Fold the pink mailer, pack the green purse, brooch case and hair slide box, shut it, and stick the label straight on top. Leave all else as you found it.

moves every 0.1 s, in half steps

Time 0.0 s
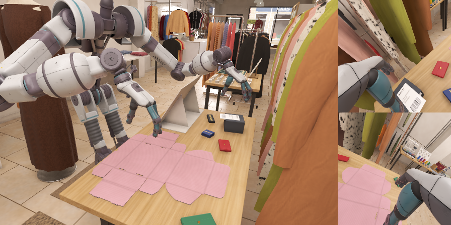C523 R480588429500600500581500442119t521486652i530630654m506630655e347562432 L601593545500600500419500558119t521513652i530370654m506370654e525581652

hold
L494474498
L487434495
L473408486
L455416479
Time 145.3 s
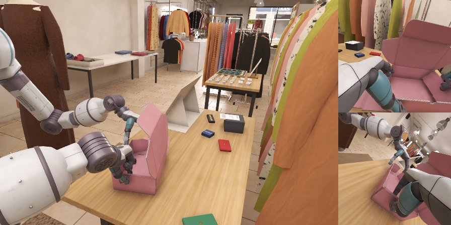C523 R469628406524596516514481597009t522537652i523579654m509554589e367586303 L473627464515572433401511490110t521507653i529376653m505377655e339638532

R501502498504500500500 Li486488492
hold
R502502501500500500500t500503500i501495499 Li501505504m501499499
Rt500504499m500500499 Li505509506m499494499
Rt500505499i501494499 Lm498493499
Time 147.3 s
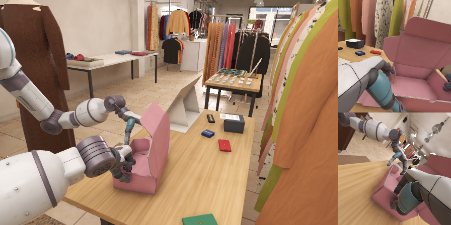C523 R469627406524595520514477596001t522543652i525573654m509555580e365587303 L473628464514572432401508489109t521507653i530378655m506377654e339638532

R498498499
hold
hold
hold
R500500500503500499500
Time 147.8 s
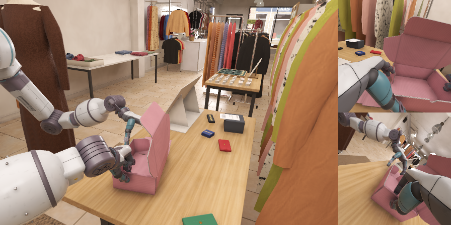C523 R469627406524595520514476596001t522543652i525573654m509555579e365587302 L473628464514572432401508489109t521507653i530377655m506377654e339638532

R500498500
hold
R500496500502500501500
hold
R500498500
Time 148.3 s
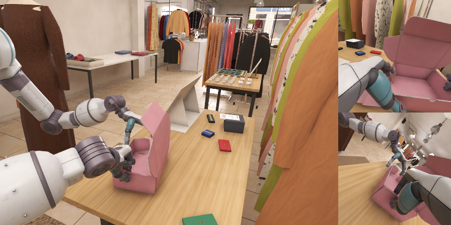C523 R469626406524595521514475596001t522543652i525573654m509555579e365587302 L473628464514572432401508489109t521507653i530377654m506377654e339638532

hold
hold
R500498500
hold
R500498500
R500498500t502512496
R500496500
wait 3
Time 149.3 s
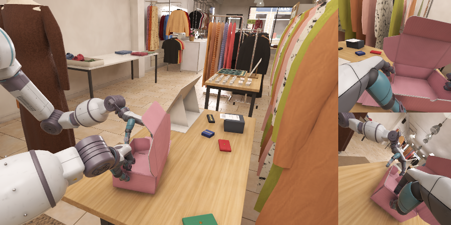C523 R469626406524595521514475596001t522543652i525573655m509555579e365587302 L473628464514572432401508489109t521507653i530377654m506377654e339638532

R499504502496500500500e507490499 L508488508500504504500t500503500i500497500m500497500
R499508502488500502500 L515478515499508506500t500506499i500494499m500494500
R499508502481500503500t502514496i502484495 L519470521499510506500t500509498i500491498m500490499
R499510502481500503500t503517494i503481493 L517476520499510506500t500508497i500492497m500491498
R502508501481500503500t502514496i502485495m500501499 L512482514
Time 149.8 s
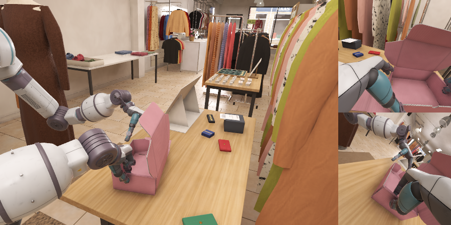C523 R469628406523597510515486598001t523542652i525572654m509555579e368584303 L476623468506572431400504495119t521517651i530368653m506367653e346634536

R500510500483502504500t502514495i502487495 L504492506499504502500i500499499
R500508500488502502500t502515495i502486495 Li500497498
Rt503519493i503483493 L503500499500500500500
Rt503522492i504480492
Rt503526490i504477490 L501500498t500501500
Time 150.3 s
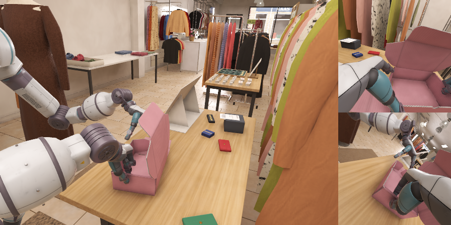C523 R469628406522597504516493598001t523542652i525572654m509556578e371583304 L476622468505572431400503496119t521518650i530371654m506365653e347633536

Rt504529488i505473488
Rt504531487i505471487
Lt500500499
Rt504532486
Ri505470486
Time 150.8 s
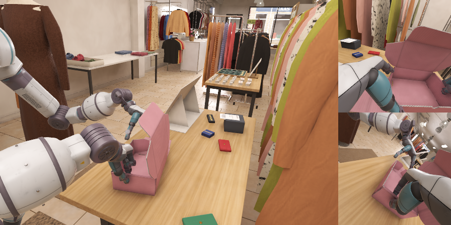C523 R469628406522597504516492598001t523543652i525572654m509556578e371583304 L476622468505572431400503496119t521518650i530371654m506365653e347633536

Rt503523491i503479491 L502504496t500498501i500503501m500503501
Rt501507498i501493498 L502514486502500496500t500495503i500506501m500506502
Rt500499500i501500500 L502524475501500494500t500491504i500505501m500510502
Ri500501500 L502524470501500494500i500501499m500505501
Rt500499500 L503518477501500494500t500496501m500504500
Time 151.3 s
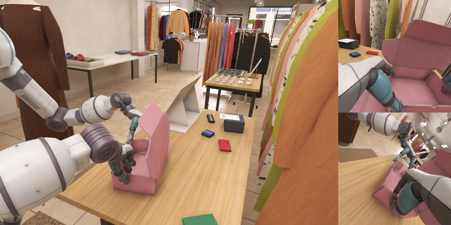C523 R469628406522597504516493598004t523541652i525574654m509556578e371583304 L477626464507572431400506496113t521511653i529382657m506373654e346635534

Ri500500499 L504510485t500497501m500503500
L505506493t500496501i500492498m500502500
L508504497t500491502i500496499m500503501
Ri500497500 Lt500494502i500494499m500502501
Rt499503500i499499500m499498514
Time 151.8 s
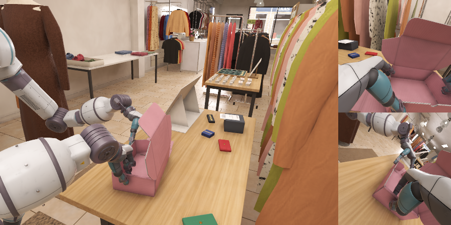C523 R469628406522597503516493599006t523539653i525576654m509556578e371583304 L478627462509573432400509496108t522504654i531379656m505373655e346635532

Rt499508498i500494498m500498511 Lt500497500i499498499m501503500
Rt500512497i501491497m500499504 Lt500496501i499500500m501504500
Rt500509498i501493498m500500496 Lt500495501
Rm500500496 Lt500494501i499499499m501505500
Rm500500496 L502502501t500494501i499500500
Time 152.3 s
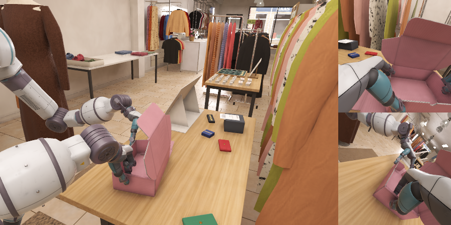C523 R469629405522597503516493599002t522542652i524575654m509554584e371583304 L478627462509573432400508496103t521501655i530381656m505375654e346635532

Rt500504499i500496499m500500496 Lt500494501i499501500
Rt500503499i500497499 Lt500493501i499502501m501505501
Rt500501500i500499500m500501498 Lt500492501i499503500m501505501
Rt499500500i500500501m500501500 Lm501505501
Rt500499500m500500502
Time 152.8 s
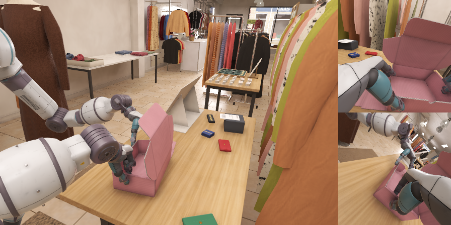C523 R469628406522597504516493599005t522541653i524577655m509555581e371583304 L478627463509573432400508496090t521494656i529388658m506380655e346635532

Ri500500499m500500504
Ri500500499m500499505 Lt500500499i500494499
Rt499500500m500500505 Lt500503499i500492498m500499499
Rt500501500i501497500m500500504 Lt500504499
Rt500505499i501492499m500500501 Lt500505499i500494498
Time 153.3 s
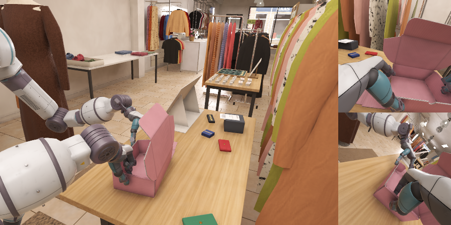C523 R469628406522597504516493599006t522540653i524578655m509554587e371583304 L478627463509573432400508496093t521496655i529386658m506380654e346635532

Rt501510497i502488497m500500498 Lt500507499i501493498m500498500
Rt501511497i502488496m500500496 Lt500507499
Rt500508498i501493498m500500496 Lt500509499i501490497m500497500
R500500500t500511497i501490497m500500496 Li500491497
Rt502522493i504479492
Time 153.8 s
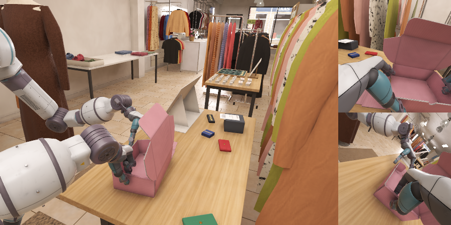C523 R469629406522597503516493599002t522542652i524575654m509555582e371583304 L478627462509573432400508496107t521507654i530382657m506377654e346635532

Rt504532487i506468486m500501498
Rm500501498
Rt503531487i505468485 Li500493498
Rm500500498 Li500492497
Rm500500499 Li500491497
Li500492497
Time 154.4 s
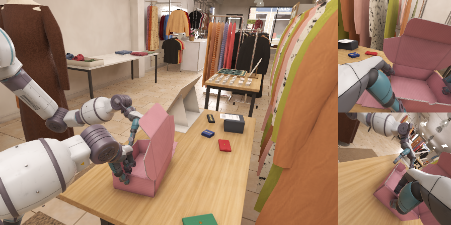C523 R469629406522597504516493598001t522544652i525574654m509555579e371583304 L478627462509573432400508496109t521508653i530380656m506376654e346635532

Li500490495
hold
Li500488494m501501501
Li500491495
Li499495497m501503501
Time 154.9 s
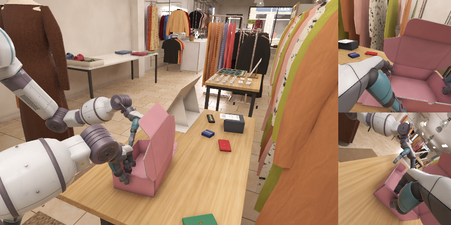C523 R469629406522597504516493598001t523544652i525574654m509555579e371583304 L478627463509573432400509496115t521508653i531372651m505374655e346635532

Li499498498
hold
Li498499500m502504500
R500500500500500500500 L500500500500500500500i498500501m502505500
Li497500502
R500502500499498502500 L500502500i497502502
Li497504502
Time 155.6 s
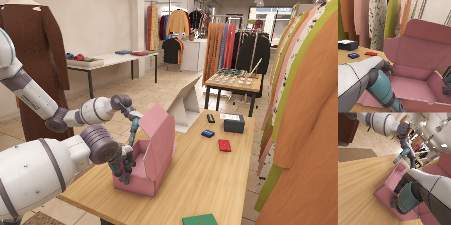C523 R469629406522597504516493598000t523544652i525574654m509555579e371583304 L478627462509573432400509496113t521507654i531373652m506376654e346635532

Li497502502
Li497502501m501503500
R501502498 Li497501501
hold
Lt500503500i497497500m501499501
